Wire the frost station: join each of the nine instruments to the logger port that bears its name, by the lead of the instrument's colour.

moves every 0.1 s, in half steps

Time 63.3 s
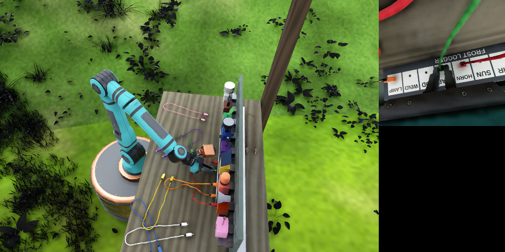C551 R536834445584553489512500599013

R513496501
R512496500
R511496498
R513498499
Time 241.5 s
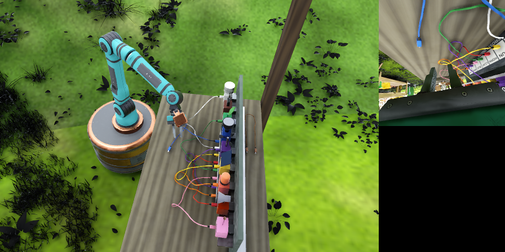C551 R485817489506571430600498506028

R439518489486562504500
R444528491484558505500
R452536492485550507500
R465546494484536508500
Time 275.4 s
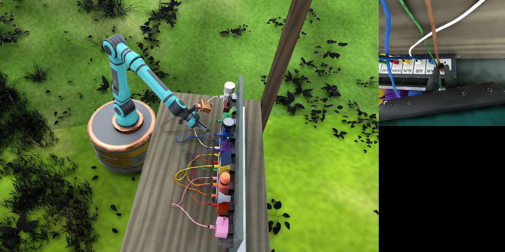C551 R532825511578559478512521597013

R582546491497496481500
R562542494498498485500
R541532498
R523522499
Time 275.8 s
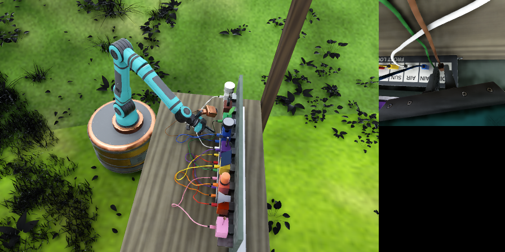C551 R543833509582553479512521597013

R510510501
hold
hold
hold
R502498503501500502500
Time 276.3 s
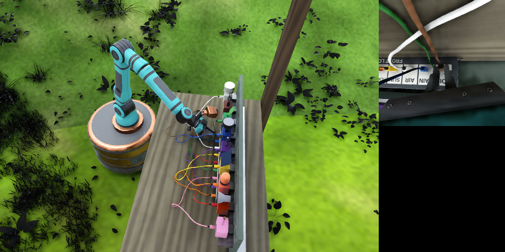C551 R543834509582552479512521597013

R507498503500500504500
R511496502500502507500
R512496500500502507500
R510494501
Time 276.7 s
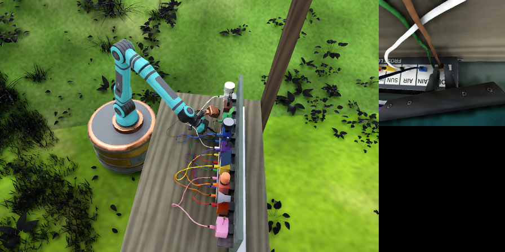C551 R545834509580556478512521597013

R510494501499500498500
R508492502498500494500
R511490502499498491500
R513490501
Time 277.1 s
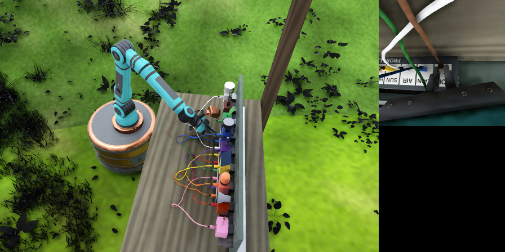C551 R546834509581554478512521597013

R517490501
R520492502
R523494499
R526494500
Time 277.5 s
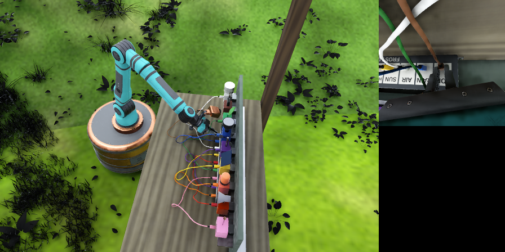C551 R547833509581554478512521597013

R499498503
hold
hold
R493498504501500502500
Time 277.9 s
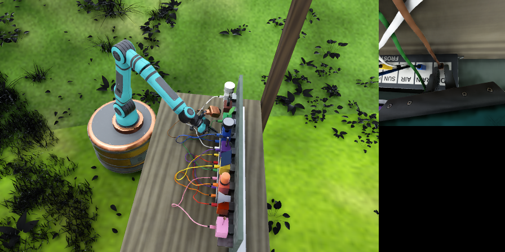C551 R548833509583552478512521597013

hold
hold
R496496505
R497494507502500506500
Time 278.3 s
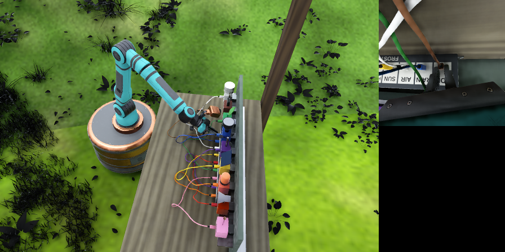C551 R548833509582553478513521597013

R499494506501500509500
R503494505
R507494503
R511494502
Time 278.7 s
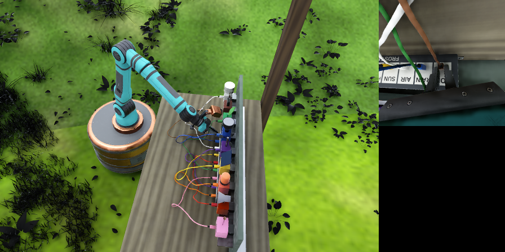C551 R548833509580556478512521597013

R514494500
R517494501
R519496500
hold
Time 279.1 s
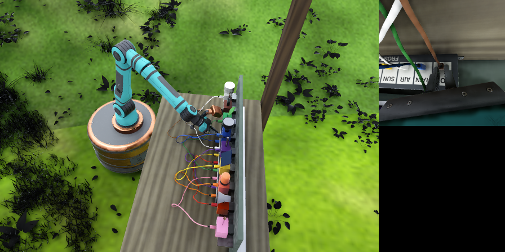C551 R548833509579557478512521597013

hold
R504496502
R495496503
R493496504
R493496504
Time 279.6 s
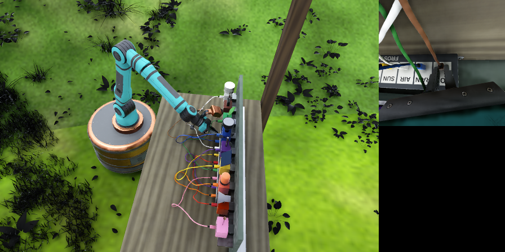C551 R548833509580556478512521597013

hold
hold
R497496502500500500500
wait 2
R497496502
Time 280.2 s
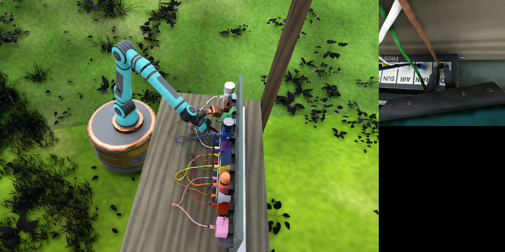C551 R548833509580556478512521597013

R498496501
hold
hold
hold
R498496501500500500515
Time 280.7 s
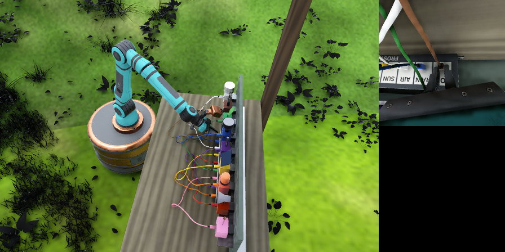C551 R548833509580556478512521597013

hold
hold
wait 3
R497496502
R490492504
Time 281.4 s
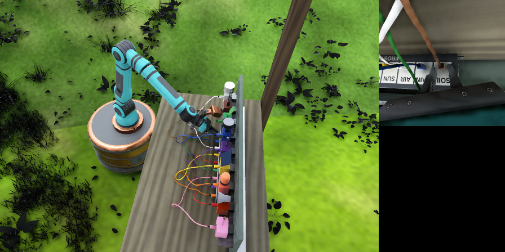C551 R548833509580556478512521597028

R482486505
R469474508
R458464508500502504500
R440454510501502509500
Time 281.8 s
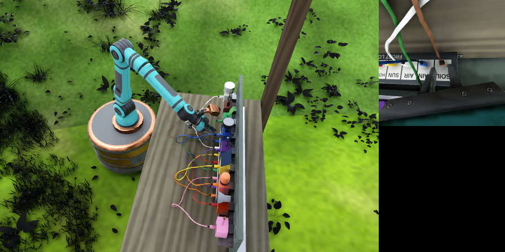C551 R544829509580556478512521597028

R426448514501502513500
R411448524504500517500
R408452538505496518500
R410464560507490515500
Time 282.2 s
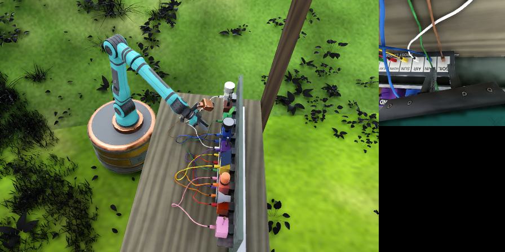C551 R530821513574564479510520597028

R419478585509480513500
R428492610511472510500
R439500624512466507500
R456504635514462503500
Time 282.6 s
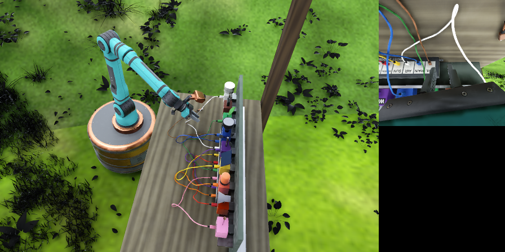C551 R517819530572569493495515599028

R477504638514458500500
R504506640518456498500
R525510636518456495500
R536518624519460493500
